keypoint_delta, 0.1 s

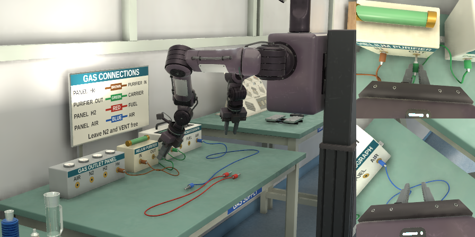R 237 469 2298, -9 91 41, 98 0 21, 31. L -69 520 2043, -43 86 26, 53 1 85, 14. Base. Camera 1307, 0 17 98, 100 0 0

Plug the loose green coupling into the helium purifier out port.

R500500500 L490499505492499490506500514 B500500500
